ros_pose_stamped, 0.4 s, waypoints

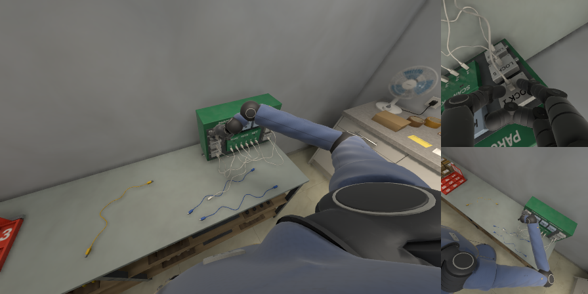R 770 -292 290, 65 10 -75, 38 81 44, 0, tips 0 -28 170, 15 12 178, -15 -25 119. Base. Head -24 47. Camera 129 -41 926, 62 -27 -73, -40 -92 0
pose: {position: {x: 0.7705, y: -0.2924, z: 0.2895}, orientation: {x: 0.265, y: 0.898, z: 0.151, w: 0.317}}
gripper: {position: 0.0000}
thumb: {thumb_x: 0.0000, thumb_y: -0.0279, thumb_z: 0.1699}
index: {index_x: 0.0152, index_y: 0.0123, index_z: 0.1781}
middle: {middle_x: -0.0152, middle_y: -0.0254, middle_z: 0.1192}
base: {forward: 0.0000, left: 0.0000, turn_left: 0.000}
head: {pan: -0.412, tilt: 0.819}

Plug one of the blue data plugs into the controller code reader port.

pose: {position: {x: 0.7107, y: -0.2883, z: 0.3344}, orientation: {x: 0.205, y: 0.913, z: 0.168, w: 0.311}}
thumb: {thumb_x: 0.0000, thumb_y: -0.0280, thumb_z: 0.1699}
index: {index_x: 0.0152, index_y: 0.0121, index_z: 0.1780}
middle: {middle_x: -0.0152, middle_y: -0.0254, middle_z: 0.1194}
